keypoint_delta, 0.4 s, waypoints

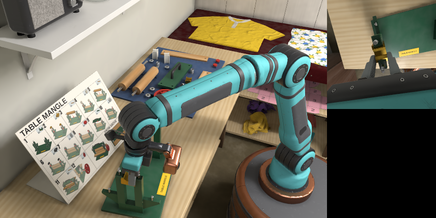R -81 758 648, -10 99 3, 21 -1 98, 29. Base. Camera 934, 1 61 79, 100 -1 0

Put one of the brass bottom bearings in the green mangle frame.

R560556487388456530386456521 B500500500
